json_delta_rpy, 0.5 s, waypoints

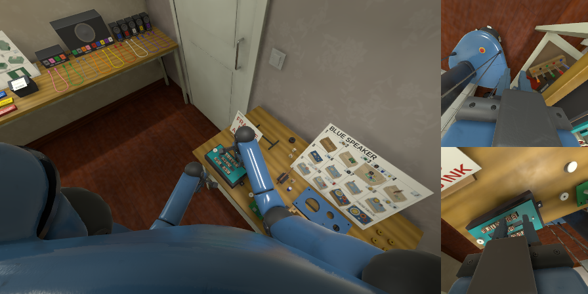R 483 -14 870, 0 0 -100, -84 -54 0, 34. L 355 167 753, 0 0 -100, 93 -36 0, 20. Base. Camera 97 12 1642, 50 9 -86, 17 -98 0

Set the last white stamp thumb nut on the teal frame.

{"right": {"position": {"x": -49.7, "y": -44.0, "z": -7.0}, "rotation": {"roll": 0.1, "pitch": 0.6, "yaw": 40.3}}, "left": {"position": {"x": 0.1, "y": -0.1, "z": 0.1}}, "base": {"forward": 0.1, "left": 0.1, "turn_left": 0.0}}
